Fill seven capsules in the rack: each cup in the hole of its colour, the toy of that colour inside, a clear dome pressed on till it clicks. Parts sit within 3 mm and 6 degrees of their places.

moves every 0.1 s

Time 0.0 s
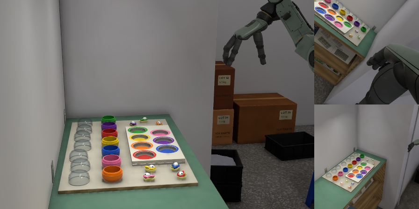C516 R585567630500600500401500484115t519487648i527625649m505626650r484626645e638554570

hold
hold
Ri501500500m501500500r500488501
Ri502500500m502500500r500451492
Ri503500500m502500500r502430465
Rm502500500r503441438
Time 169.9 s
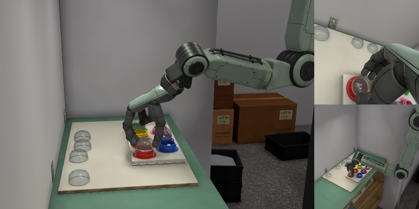C516 R493602507500600500408500539042t520524649i531585650m508586650r487552567e601555533

R500506500
R500507500
R500508500
R501510500
R500510500
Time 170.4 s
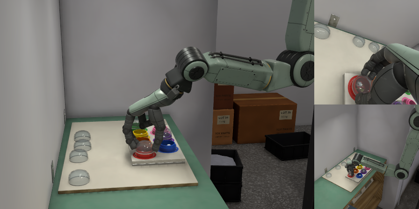C516 R492604507499600500408499539043t519524649i531585650m508586649r487552567e601555533

R501512500
R501512500
R501510500
R501504500
R502499500
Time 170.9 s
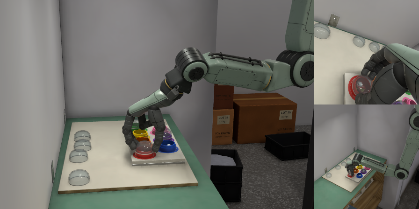C516 R492605507499600500408499540043t519523649i531585650m508586649r487552567e601555533

R501499500
hold
hold
Rt500507499i499496499m500497499
Rt500499500i500499500m500499500
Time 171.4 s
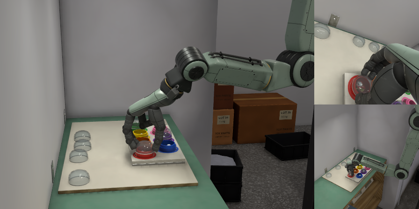C516 R492604507500600500408500539044t519523649i531586650m508587650r487552567e601555533

Ri500501500m500501500
Rt500499500
Ri500501500m500501500
Rt500499500i500501500m500501500
Rt500495500i500505500m500505500r500500501
Rt500494500i499509500m500508500r500498506
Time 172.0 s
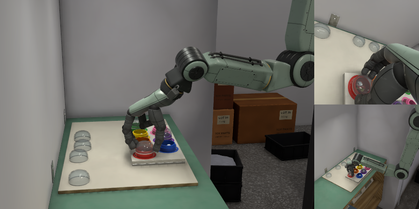C516 R493605507500600500408500539050t519520649i531589650m508590650r487552567e601555533

Rt500496500r500497508
Ri500503500m500503500r500497508
Rr500499506
Rr500500504
Rr500500503
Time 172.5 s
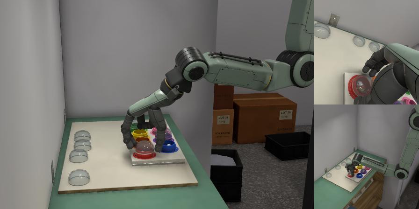C516 R493605507500600500408500539060t519516649i531595650m508596650r487548578e601555533

Rt500501500
R498495498
R496487496
R487484489500501500500
R474485479500502500500
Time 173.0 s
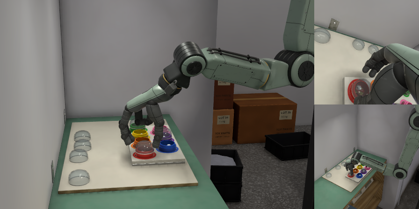C516 R490600505500600500408500540059t519517649i531595650m508596650r487548580e597555531

R465489471500503499500
R460494467500503500500
R459498466500503500500
R459499465500503500500
R461501467500503501500
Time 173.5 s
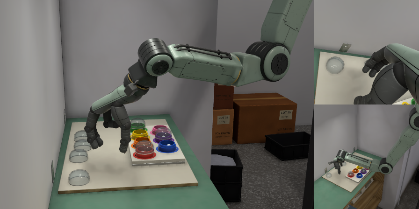C516 R469597487501600500411501545059t519517649i531595650m508596650r487548580e573547517

R464504470
R470507475499501501500
R479510483
R489511491
R496507497
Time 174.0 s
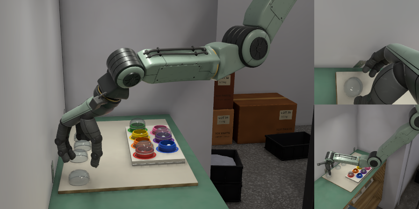C516 R455601475501600500412500547059t519517649i531595650m508596650r487548580e558536507

R500502500
hold
hold
R498511498
R496520496
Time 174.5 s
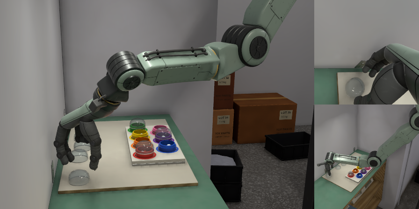C516 R454604474500600500412500547059t519517649i531595650m508596650r487548580e557536507

R497521497
R499516499
R501509501
hold
R500500500
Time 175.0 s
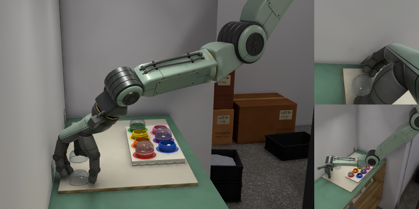C516 R453611474500600500412500547059t519517649i531595650m508596650r487548580e555534505

hold
hold
Rt500502500i500498500m500498500
Rt500505500i500495500m500495500
hold
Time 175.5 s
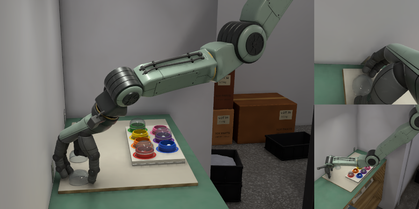C516 R453611474500600500412500547055t519519649i531593650m508594650r487548580e555533505

Rt500504500i500495500m500495500
Rt500504500i500495500m500495500
Rt500504500i500495500m500495500
Rt500504500i500495500m500495500
Rt500503499i499499499m500499499
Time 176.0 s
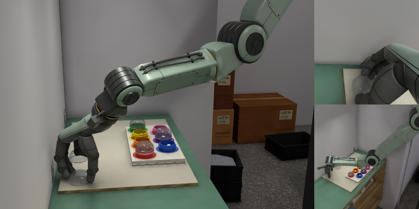C516 R453611474500600500412500547045t519523649i531587650m508587650r487548580e555533505

Rt501508498i499498499m500498498r500501497
Rt501513497i499496499m500496498r500500496
R500498500i499494499m500495499
R500489500i499493499m500494499r500500497
R501479501r500500497
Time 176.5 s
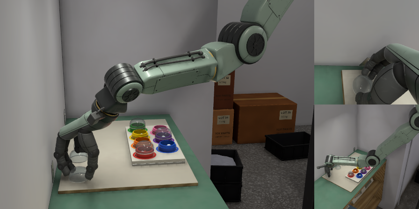C516 R453608474500600500412500547042t520525648i530586650m508587649r487549575e555534505

R505471504t500511499m500494499r500500497
R511470509r500501497
R519475515t500512498i500494499r500501497
R527483522
R534491529r500501497
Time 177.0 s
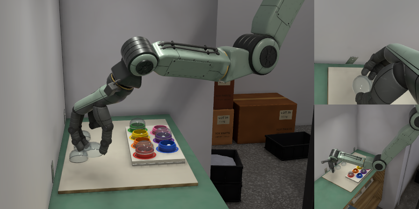C516 R463594482499600499412500547042t519525649i531586650m508586650r487550570e566542512

R539496533
R542500534
R542501534r500501498
R542501534
R542501534501501499500
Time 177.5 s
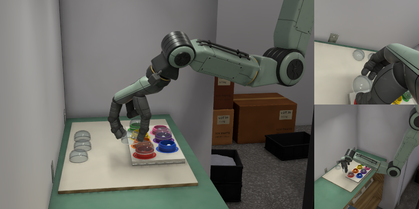C516 R486594500499600499412500547042t519525648i531586650m508586650r487551567e588553526

R542502534
R541503534
R539507533
R535512529
R524517519
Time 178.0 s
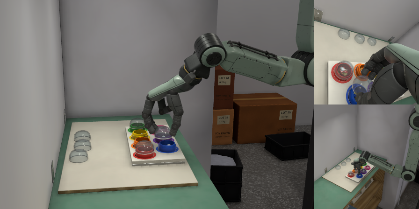C516 R507597517500600500412500548042t519525648i531586650m508586650r487551567e612556538

R512518510
R504512504
R501505501
hold
hold
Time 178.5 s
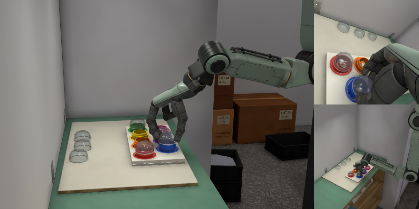C516 R508602519500600500412500548042t519525648i531586650m508587650r487551567e617556540

R500500499
R500502499
R499505499
R500507500
R500508500
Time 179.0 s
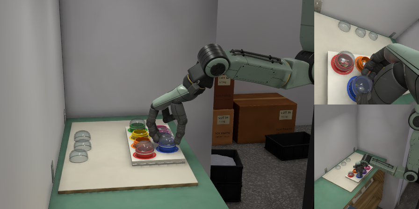C516 R508604519500600500412500548042t519525648i531586650m508587650r487551567e617556540

R501508501
R501510500
R500512500
R500512500
R501510500
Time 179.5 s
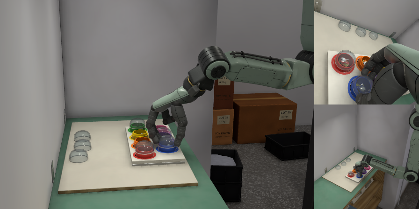C516 R508605519499600500412499548043t518524648i531585649m508586649r487551567e616556540

R501504500
R501500500
R501500500
hold
hold
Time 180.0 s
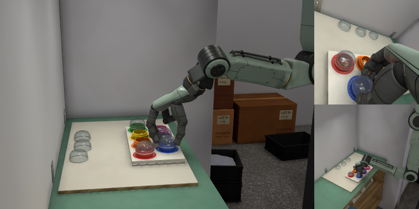C516 R508604519500600500412500548042t518525648i531586650m508587650r487551567e617556540

Rt501506499i499497499m500497499
Rt500499500i500499500m500499500
R500500500i500501500m500501500
Rt500499500
Ri500501500m500501500
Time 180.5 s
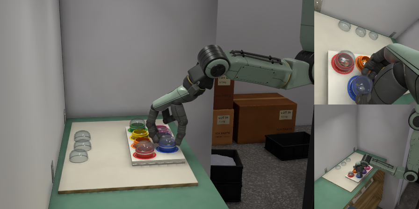C516 R508604519500600500412500548046t519523648i532587650m508588650r487551567e617556540

Rt500499500i500501500m500501500
Rt500495500i500505500m500506500r500500501
Rt500493500i499508500m500508500r500498506
Rt501495500m500506500
Ri499503500m500502500r500499506
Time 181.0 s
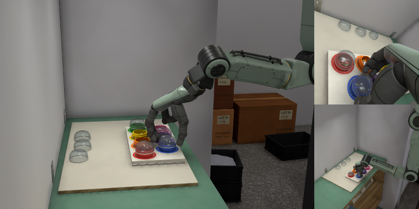C516 R508604519500600500412500548060t519517648i531595650m508596650r487549572e617556540

Rr500499507
Rr500499506
hold
Rr500500502
R499496500
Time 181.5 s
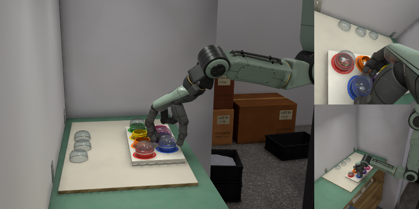C516 R508604519500600500412500548060t519517648i530595650m508596650r487548579e617556540

R496488500
R488482498
R477482496500501500500
R466486495500503500500
R457492493500504500500
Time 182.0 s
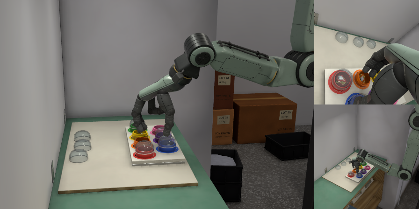C516 R496596517500600500414500550060t519516648i530595650m508596650r487548580e606556536

R453496492500504500500
R452499492500504500500
R452499492500505500500
R452499492500505501500
R453500492500504501500
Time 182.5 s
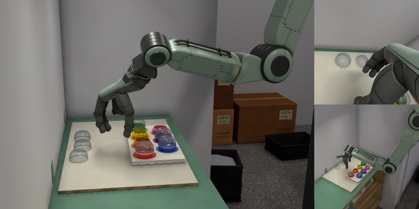C516 R470596512501600500418501558060t519517648i530595650m508596650r487548580e580551527

R453501492500504501500
R455504493500504501500
R460508494500503501500
R470511495500502501500
R483514497
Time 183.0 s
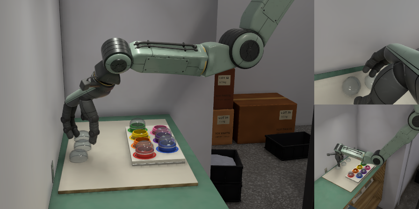C516 R448600509501600500422501562060t519517648i530595650m508596650r487548580e557540520

R494512499
R499506499
hold
hold
hold
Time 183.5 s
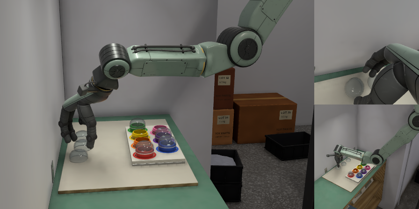C516 R448602508500600500422500562060t519517648i530595650m508596650r487548580e556538519

R498511499
R496520497
R497521497
R499516499
R500509500
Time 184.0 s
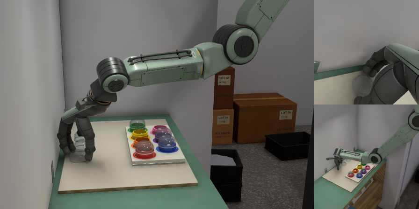C516 R446610507500600500422500562060t519517648i530595650m508596650r487548580e553537518

hold
hold
Rt500502500i500499500m500498500
Rt500505500i500495500m500495500
hold
Rt500504500i500495500m501495500
